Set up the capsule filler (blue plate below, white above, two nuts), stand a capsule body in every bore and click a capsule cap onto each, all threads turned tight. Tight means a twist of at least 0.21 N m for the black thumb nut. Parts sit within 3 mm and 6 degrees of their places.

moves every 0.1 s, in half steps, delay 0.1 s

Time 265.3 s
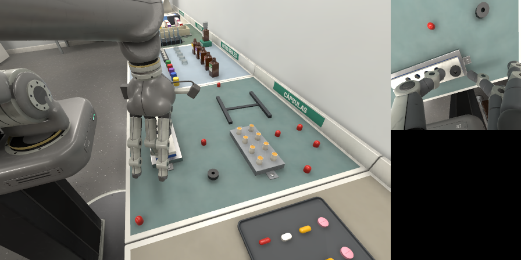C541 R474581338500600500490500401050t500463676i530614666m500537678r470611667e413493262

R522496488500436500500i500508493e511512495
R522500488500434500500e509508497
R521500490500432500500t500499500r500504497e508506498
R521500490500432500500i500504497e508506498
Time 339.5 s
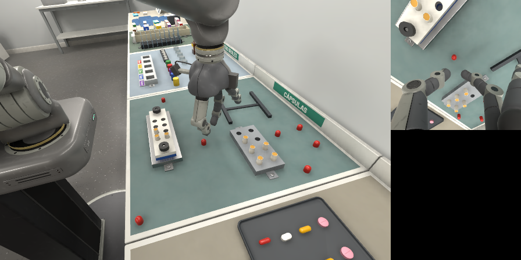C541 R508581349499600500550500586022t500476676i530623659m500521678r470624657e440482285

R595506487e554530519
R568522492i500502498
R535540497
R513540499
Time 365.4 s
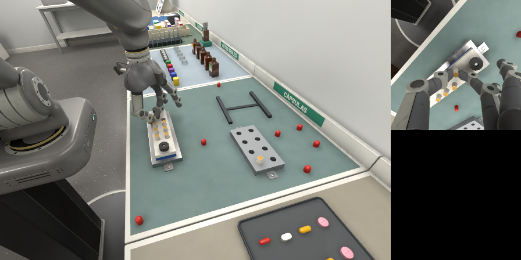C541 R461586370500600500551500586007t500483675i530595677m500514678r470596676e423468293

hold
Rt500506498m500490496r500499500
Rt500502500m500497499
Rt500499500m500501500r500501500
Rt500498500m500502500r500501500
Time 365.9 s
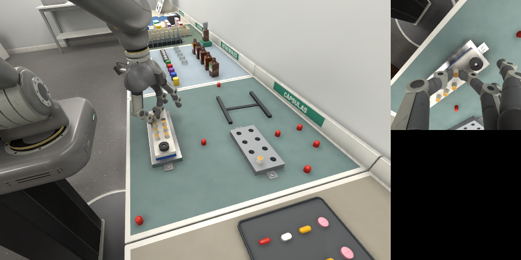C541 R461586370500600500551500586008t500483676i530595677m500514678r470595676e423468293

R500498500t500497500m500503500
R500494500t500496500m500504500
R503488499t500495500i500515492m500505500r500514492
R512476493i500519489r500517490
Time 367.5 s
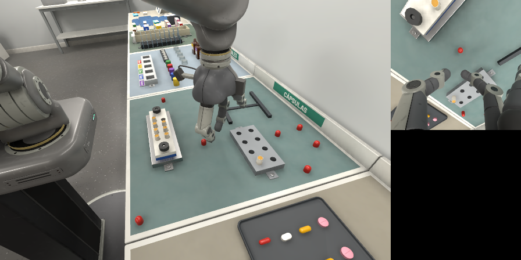C541 R510581342499600501550500586021t500476676i530625657m500521678r470625657e434478286

R588500451e543528500
R588502451e545530501
R582506453e544532503
R554524469e534530499
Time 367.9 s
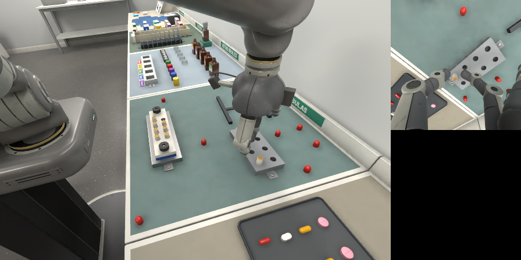C541 R529581331499600501551500586021t500476676i530625657m500521678r470625657e444484286

R526540486e523526494
R509538497
R500528500
R499514502
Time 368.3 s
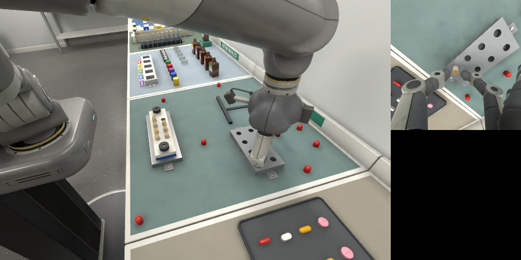C541 R535589327499600500550500586021t500476676i530625657m500521678r470625657e450490285

hold
hold
hold
R498502499t500504500m500494500
R498504499
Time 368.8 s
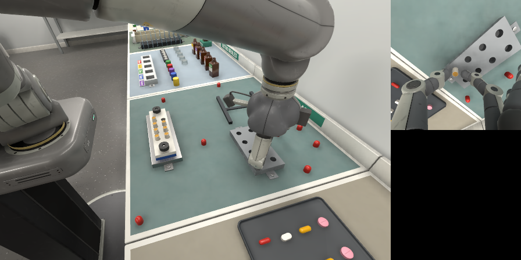C541 R535590327500600500551500586021t500476676i530625657m500521678r470625657e451491285

Rt500504500
Rt500504500m500494499
Rt500504500m500494500
Rt500504500
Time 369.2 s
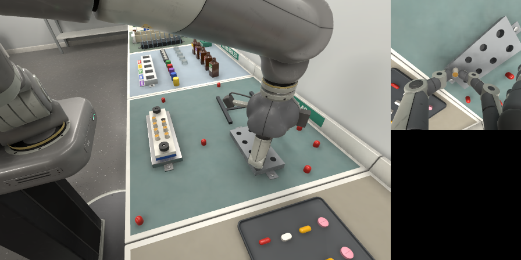C541 R535590327500600500551500586010t500481676i530625657m500514678r470625657e451491285

Rt500502499i500499501m500497498r500499501
R500496500t500504498i500494505m500492496r500495504
R500478500t500507496i500493506m500487493r500493506
R496454502i500492506r500492506
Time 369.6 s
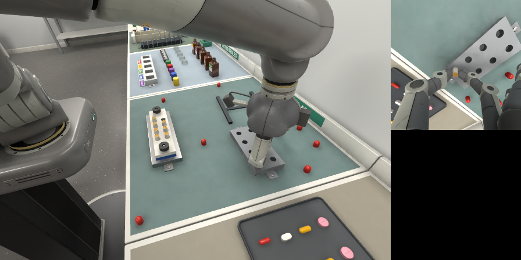C541 R535589327500600500551500586008t500482676i530622659m500513678r470622659e451491285

R479438513t500508497i500492506m500487495r500492506e474470509
R461436527i500492506r500492506e463464509
R439460541i500492505r500492505e458462508
R420488555i500492505r500492505e458464506
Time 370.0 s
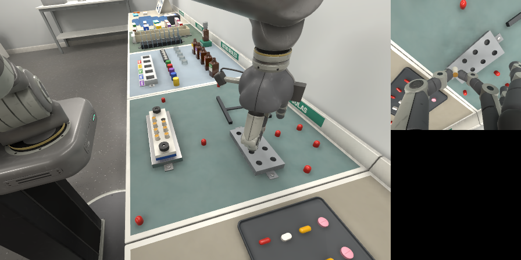C541 R529577331501600500551500586007t500482675i530612666m500513678r470613666e445484287

R412500559i500492505r500492505e459468504
R411500558i500492505r500492505e460470507
R411500558i500492505r500492505e461472508
R411502558i500492504r500492504e464476507
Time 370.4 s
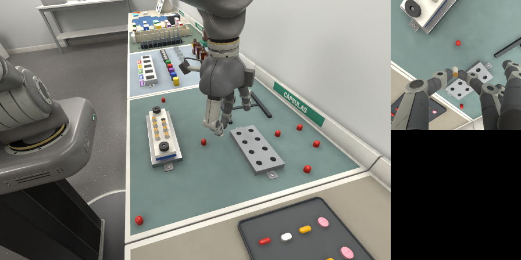C541 R509576344501600500551500586007t500482675i530603672m500513678r470603672e435476288

R411500558e467478509
R412500559e470480509
R412500559i500497501r500497501e474484509
R413500558e477486509
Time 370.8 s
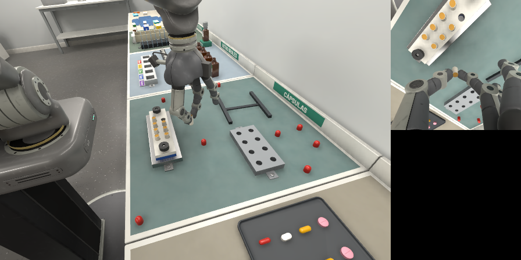C541 R489576358501600500551500586007t500482675i530596676m500513678r470596676e427471291

R413500558e482488509
R416502557e489492509
R439514541
R465526524
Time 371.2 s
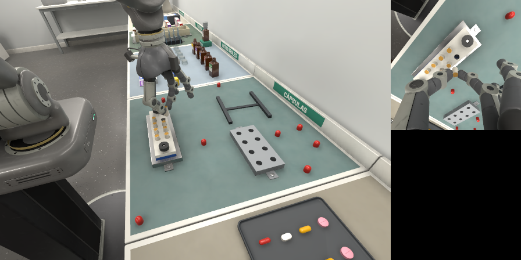C541 R471577370501600499550500586007t500482675i530594676m500513678r470594676e422468294

R486520510
hold
R500498500
hold
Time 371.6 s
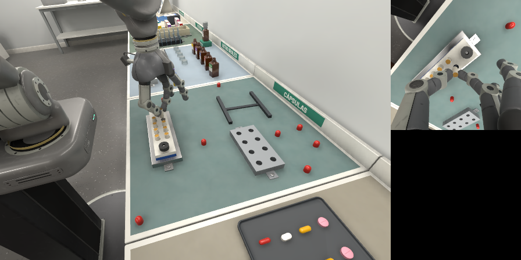C541 R467581372500600500551500586007t500482675i530594676m500513678r470594676e423467295

R502500501
R502504501
R503508502
R503514502
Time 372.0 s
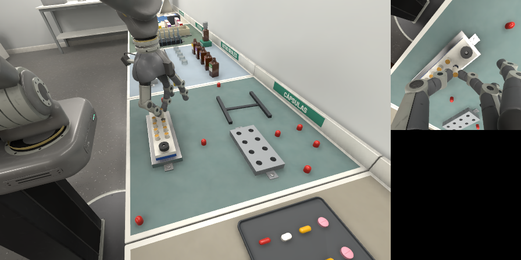C541 R468581372500600500551500586007t500482675i530594676m500513678r470594676e424467295

R501518503
R500518500
R498514499
R498510499
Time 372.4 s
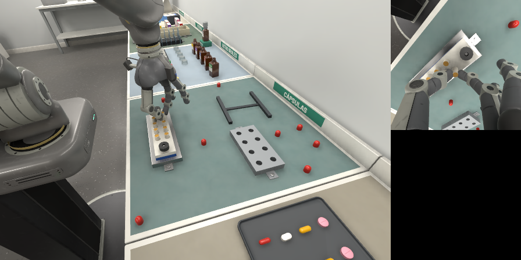C541 R468585373500600500551500586007t500482675i530594676m500513678r470594676e426467297

R500508500
R500506500
hold
hold
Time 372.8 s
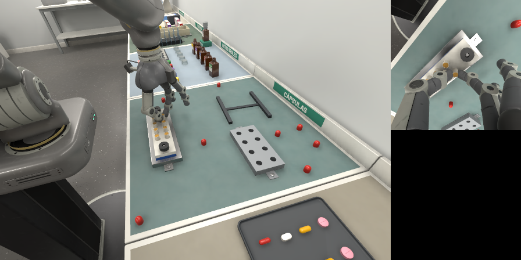C541 R468586372500600500551500586007t500482675i530594676m500513678r470594676e427467298

hold
Rt500504499m500493498
Rt500499500m500499500
Rt500498500m500501500
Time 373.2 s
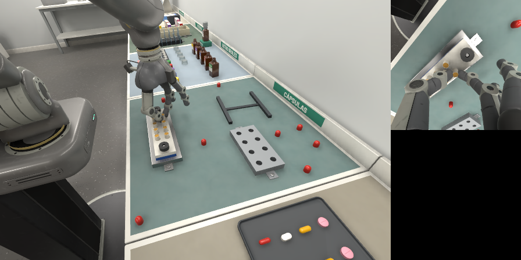C541 R468586372500600500550500586008t500482675i530594676m500513678r470594676e427467298

R500498500t500497500m500503500
R500492500t500497500m500504500
R501486498t500495500i500509496m500507500r500509496
R510472492500498500500t500497500i500519490r500519490
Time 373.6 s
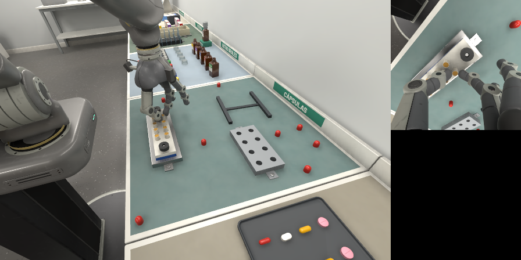C541 R468585372500600500551500586014t500479675i530594676m500516678r470594676e426467297

R524460485500494500500i500520489r500520489
R552472465500488500500i500516489r500516489
R578492448500482500500i500511491r500511491
R591502443499480502500i500509492r500509492
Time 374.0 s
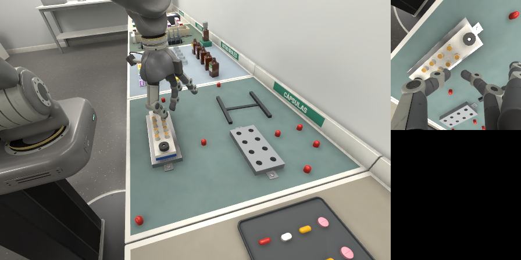C541 R474579368500600500546499589021t500477675i530615665m500521678r470615665e424469293

R589502442497480501500i500507494r500507494
R585512444498480499500
R577526450499482497500
R549542470499488497500i500501499e538528487
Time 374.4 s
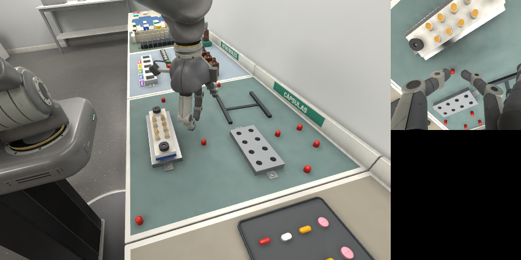C541 R494580355499600500532500595022t500477675i530624658m500521678r470624658e431474289

R519548489e530522491
R504530498
hold
R499500502
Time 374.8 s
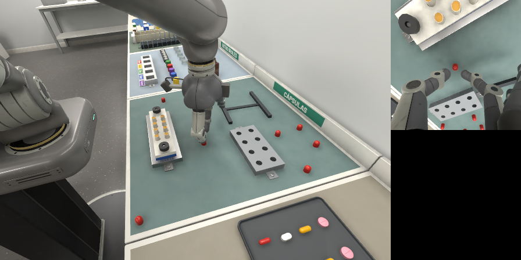C541 R500589351500600500526500596022t500477675i530624657m500521678r470624657e437479287

R500500500500500500500
R500500500
R500502500t500497501m500503500
R500514500
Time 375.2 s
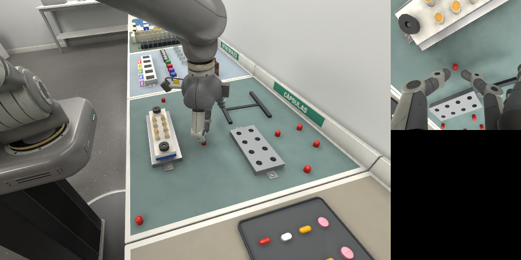C541 R500589351500600500527500596022t500476675i530624657m500521678r470624657e437478287

R500526500
R497528501t500499500
R498524499
R500512500
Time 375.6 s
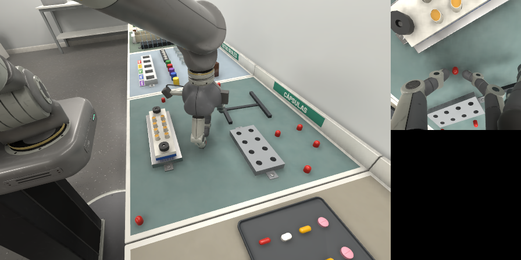C541 R500593351500600500527500596027t500474676i530624657m500524678r470624657e439480287

hold
R500500500
hold
Rt500505500m500495500
R500502500m500494500
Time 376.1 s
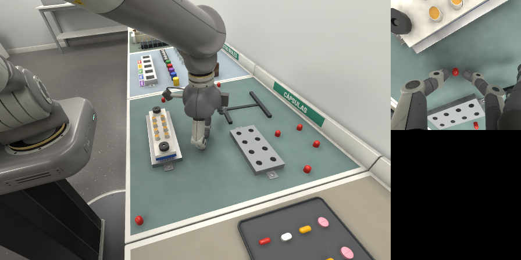C541 R500595351500600500526500596027t500474676i530624657m500524678r470624657e440480287

Rt500505500m500494500
Rt500505500m500494500
Rt500505500m500495500
Rt500503499i500499501m500496498
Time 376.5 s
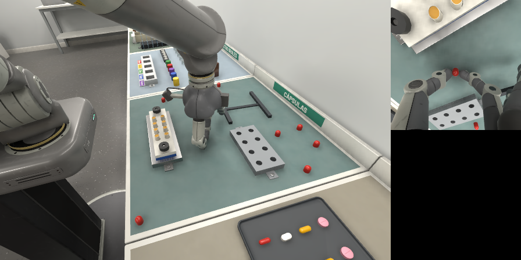C541 R500595351500600500526500596014t500480676i530624657m500517679r470624657e440481287

Rt500505498i500496504m500491496r500496504
Rt500509496i500493506m500486494r500493506
R500496500i500492506m500486494
R500476500i500492506r500492506
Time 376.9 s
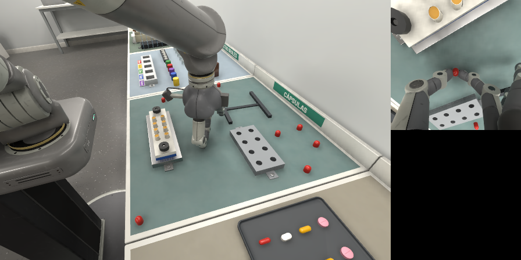C541 R500595351500600500526500596009t500482675i530620661m500515677r470620661e440481287

R497452501i500492506m500487495r500492506e476484501
R485430497500502500500t500509497i500492505r500492506e457474500
R469422496500508500500i500492505r500492505e438466502
R436448496500516500500i500492505r500492505e427468497
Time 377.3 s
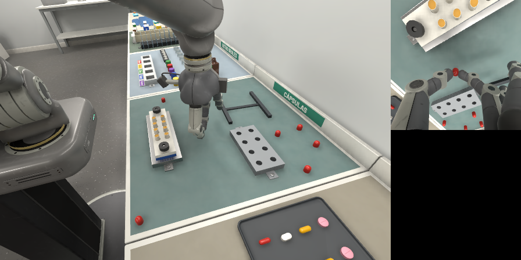C541 R498583351500600500528499596009t500482675i530610668m500514677r470611668e434477287

R408482494499520502500i500492505r500492504e420476490
R396498491499522502500t500508497i500492505r500492504e419484485
R397502492501524503500i500492504r500493503
R415502494501520503500i500494503r500493503
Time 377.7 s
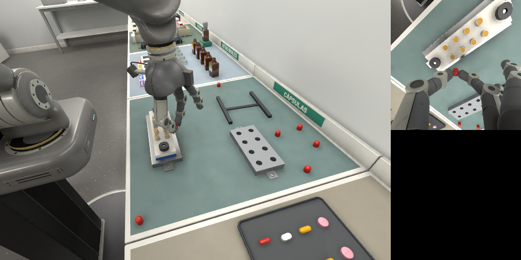C541 R478578349501600500542500591009t500483675i530601674m500515677r470601673e416471285

R438502495499514502500e460512473
R468502498e486514478
R489502498501502503500
hold
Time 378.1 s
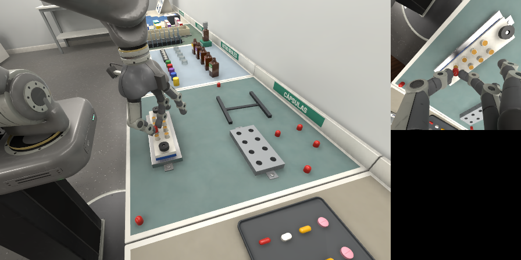C541 R467579348501600500550500587009t500483675i530596676m500515677r470595676e406473280

hold
R502504501
R501510503
R501514503
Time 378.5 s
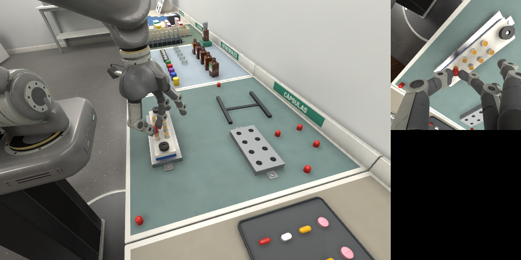C541 R467579348500600500550500586009t500483675i530596676m500515677r470595676e407473280

R500516500
R500516500
R500514500
R500512500
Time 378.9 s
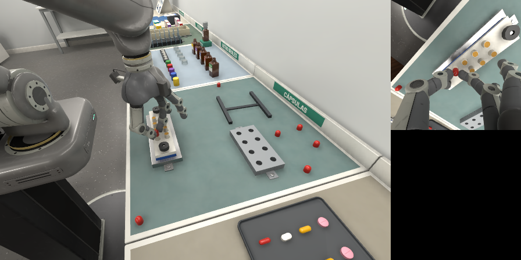C541 R467583349499600500550500586009t500483675i530596676m500515677r470595676e409472281

R498510499
R500508500
hold
hold
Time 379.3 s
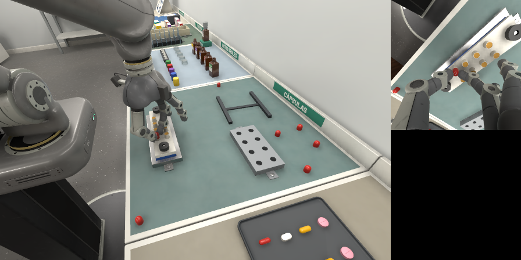C541 R467585349500600500550500586009t500483675i530596676m500515677r470595676e410472281

R500498500
hold
hold
Rt500504499i500499500m500493498
Rt500499500i500499500m500499500
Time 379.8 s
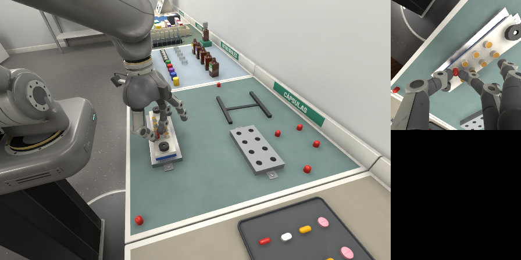C541 R467585349500600500550500586009t500483675i530596676m500515677r470595676e410472281

R500498500t500498500i500501500m500501500
R500494500t500497500i500501500m500503500
R500486500t500497500m500504500
R498480499t500495500i500508496m500506500r500508496
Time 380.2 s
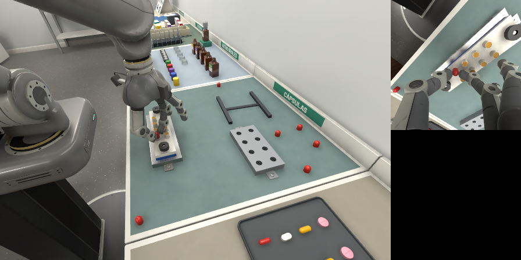C541 R467585349500600500550500586012t500481676i530596676m500516678r470595676e409472281

R497486501i500517490r500519490
Ri500520487r500520488
Ri500516489r500518488
Rt500499500i500513490m500501500r500512491
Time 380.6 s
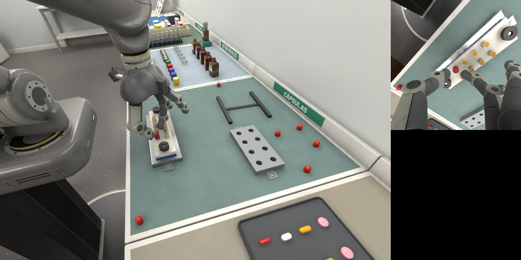C541 R467581349500600500550500586022t500476676i530607670m500522678r470608670e408472281

Rt500504500i500509492m500496500r500509492
R501500498t500505500i500506495m500495500
R503502499m500495500
Rt500505500m500495500
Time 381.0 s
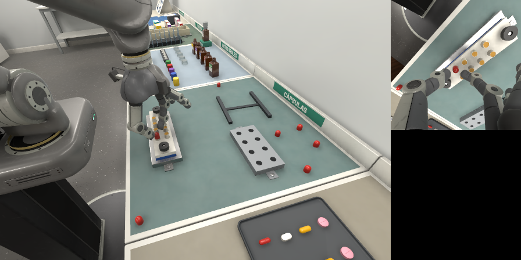C541 R467582349500600500550500586019t500478676i530623658m500520678r470623658e408472281

R500502500t500505500m500495500
Rt500505500m500495500r500501500
R500502500t500505500m500495500
Rt500505500m500495500
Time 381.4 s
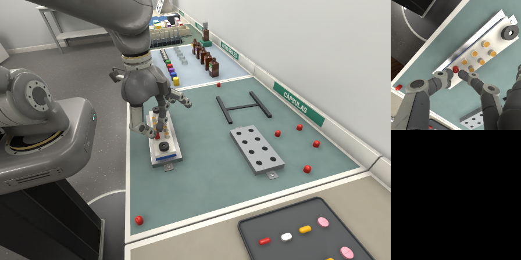C541 R467582349500600500550500586008t500483676i530625657m500514678r470625656e408472281

R500502500t500505500m500495500
R500506500t500505500m500495500
R500512500t500502499m500496498
R500516500t500504498i500497503m500492496r500498502
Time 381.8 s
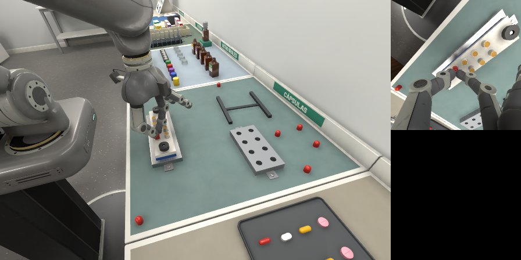C541 R467583349500600500550500586000t500488676i530625657m500509679r470625657e409472281

R498520499i500495504r500497503
Ri500495504
Rr500497502
Ri500498502
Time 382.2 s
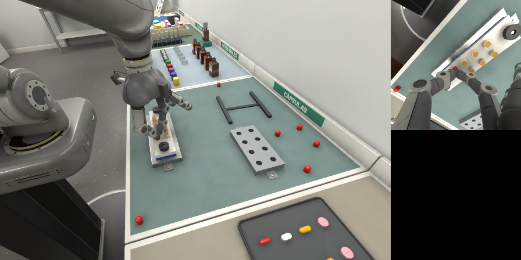C541 R467584349500600500550500586000t500489675i530621660m500509677r470623659e409472281

hold
Rt500502499m500494498r500498502
R498506499t500501500i500499500m500498500r500500501
R498496499t500499500i500501499m500501500
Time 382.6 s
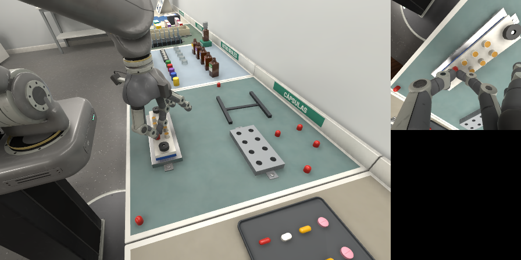C541 R467584349500600500550500586000t500489675i530619662m500509677r470620660e409472281

R498490499t500498500m500502500
R498484503500502500500t500497500m500504500r500501499
R498482525500506500500t500491500i500502498m500509500r500504497
R496484550500510500500t500483501i500503497m500517501r500505496
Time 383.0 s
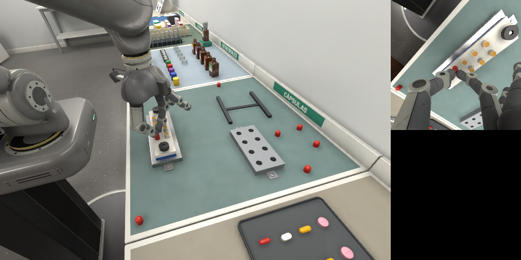C541 R467582349500600500550500586000t500487675i530620661m500511677r470619662e408472281

R494490578500518500500t500480501i500504497m500519501r500505496
R491496597500524500500
R490500606500524500500i500502498r500502498
R490500606503524499500
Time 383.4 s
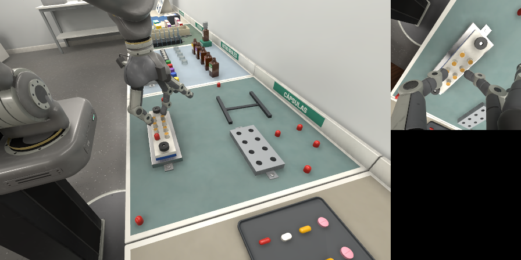C541 R466579365500600499562501579038t500469676i530624658m500530678r470623658e416467292

R491500600503522499500i500501499e526468592
R493500594503522499500i500505496
R492500584503520499500i500505496e503476589
R494500570503516499500i500502498e496482574
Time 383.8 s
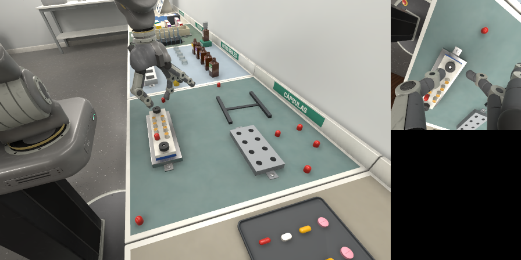C541 R464579387500600499575501567044t500465676i530623659m500532678r470625657e422459314

R495498562503514499500e501490560
R496502560503514499500i500500499e515498546
R497510555502512501500e537508532
R497514551502510501500i500504496e554518519
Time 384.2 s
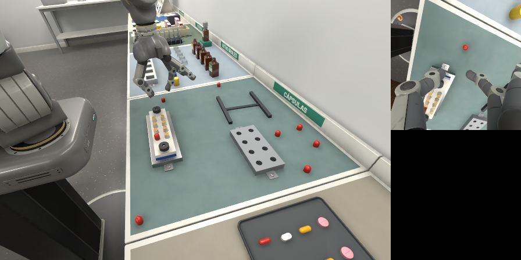C541 R462579402500600499582500557044t500465676i530622659m500532678r470625657e423456329

R496516550503512499500e559522516
R495526540501510498500i500505496e554522517
R497542522i500505496
R499538509i500503497
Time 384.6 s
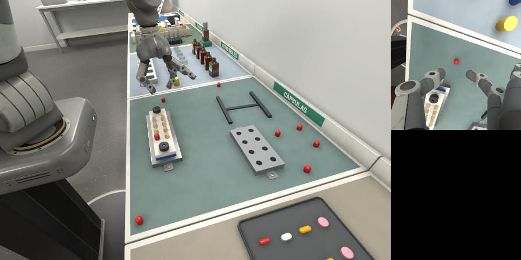C541 R461584413500600499587500550044t500465676i530622659m500532678r470625657e436461334

R499518502
hold
Ri500503497
hold
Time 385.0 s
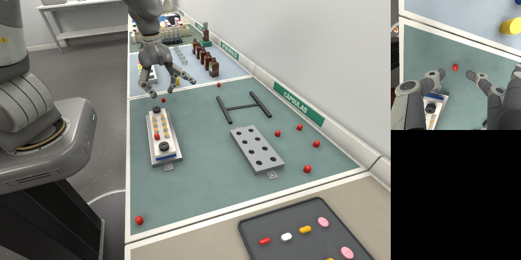C541 R461589414500600500587500550044t500465676i530622659m500532678r470625657e440463336

hold
R501510498t500504500i500503498m500495500
R501520498t500512500m500487500
R500524500t500512500m500487500
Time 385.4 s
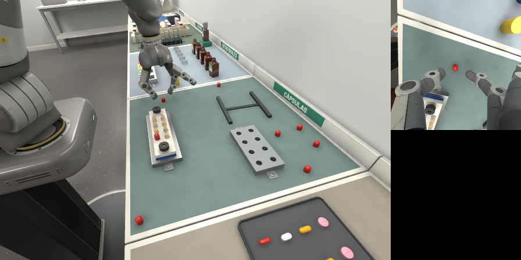C541 R461590414500600500587500550040t500467676i530623658m500530678r470625657e440463336

R498522499t500512500m500487499
R498518499t500511500m500494499
R500512500t500505500m500494500
Rt500505500m500497500
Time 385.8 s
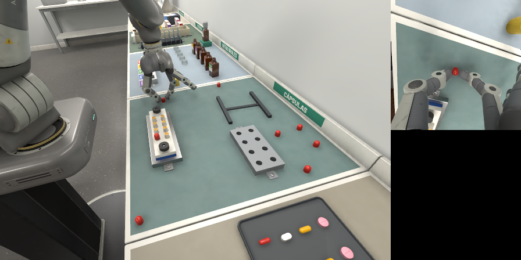C541 R461595414500600500587500550013t500480676i530624657m500517678r470625657e443465338

Rt500502499i500499501m500495499r500499501
Rt500506498i500494505m500490496r500494505
Rt500509496i500493506m500485493r500493506
Ri500492506m500486494r500493506
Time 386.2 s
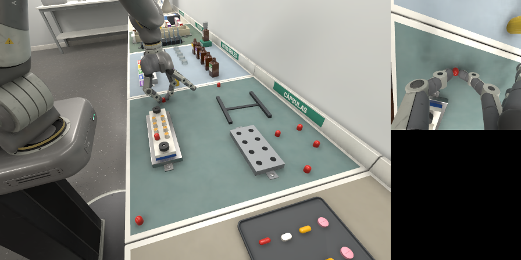C541 R461595414500600500587500550010t500482676i530623658m500515678r470623658e443465338

R500498500t500510497i500492506m500486495r500492506
R500480500t500509497i500492506r500492506
R501456498i500492505r500492506
R501432491i500492505m500486494r500492505e458478470
